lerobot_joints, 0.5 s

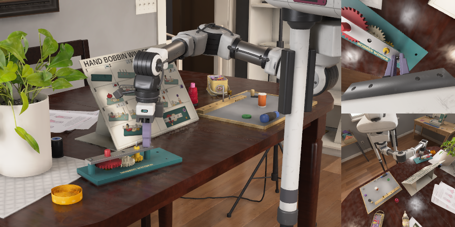R joints -32 104 -92 101 -79 86 69, 304 511 69, 2 2 -100, 90 -44 1, 10. Torso joints 659. Base. Camera -1139 999 583, 90 -35 -27, -37 -93 -1
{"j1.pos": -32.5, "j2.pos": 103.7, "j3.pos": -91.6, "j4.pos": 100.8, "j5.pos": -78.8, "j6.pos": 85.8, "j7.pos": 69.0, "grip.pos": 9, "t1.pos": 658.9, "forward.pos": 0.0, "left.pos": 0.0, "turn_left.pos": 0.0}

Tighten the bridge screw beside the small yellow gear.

{"j1.pos": -32.7, "j2.pos": 108.1, "j3.pos": -95.2, "j4.pos": 100.8, "j5.pos": -74.9, "j6.pos": 82.0, "j7.pos": 128.6, "grip.pos": 0, "t1.pos": 659.0, "forward.pos": -0.1, "left.pos": 0.0, "turn_left.pos": 0.0}
